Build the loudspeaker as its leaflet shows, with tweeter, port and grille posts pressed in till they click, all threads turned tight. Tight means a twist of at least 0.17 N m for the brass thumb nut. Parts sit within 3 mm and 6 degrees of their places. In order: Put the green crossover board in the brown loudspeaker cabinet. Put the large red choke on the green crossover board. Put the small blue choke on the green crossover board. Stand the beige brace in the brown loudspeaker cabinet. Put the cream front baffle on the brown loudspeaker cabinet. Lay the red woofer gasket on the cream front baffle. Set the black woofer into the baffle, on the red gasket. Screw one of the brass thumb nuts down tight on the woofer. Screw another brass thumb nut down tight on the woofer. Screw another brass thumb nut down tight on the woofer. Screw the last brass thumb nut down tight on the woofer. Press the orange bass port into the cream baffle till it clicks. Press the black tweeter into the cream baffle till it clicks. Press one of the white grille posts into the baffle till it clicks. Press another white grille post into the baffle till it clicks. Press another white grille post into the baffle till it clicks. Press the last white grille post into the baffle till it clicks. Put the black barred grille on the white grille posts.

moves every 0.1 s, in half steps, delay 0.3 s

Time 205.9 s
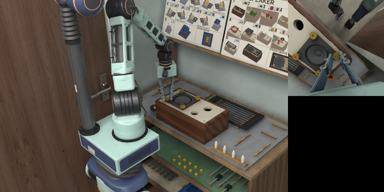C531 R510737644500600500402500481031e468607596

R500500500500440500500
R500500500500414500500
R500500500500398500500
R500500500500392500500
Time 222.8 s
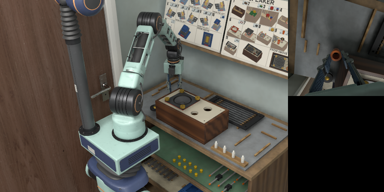C531 R521753685500600500595500469040e495631620

R498396499
R502394491
R507406475498504499500
R513424450498510499500
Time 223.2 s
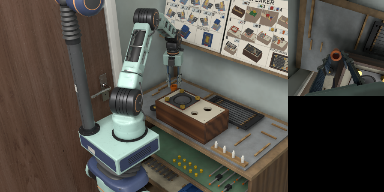C531 R521734685500600500595500469040e491624614

R520450425499516502500
R526476407499520502500
R531492398499522502500
R532498393498522499500
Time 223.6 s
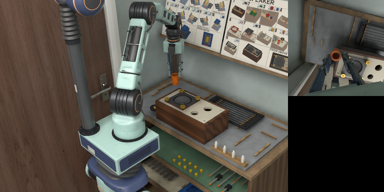C531 R523720675501600500593499462040e489614603

R530500392498522499500
R529500394497522500500
R529500396499522502500
R530500395499524502500
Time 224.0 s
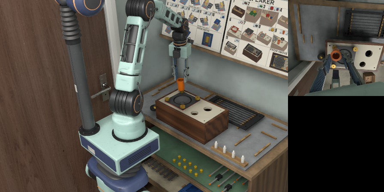C531 R531720649501600500584499446040e487606589

R529500396498522499500
R529500399498522499500
R526502414497518500500
R518508433499514502500
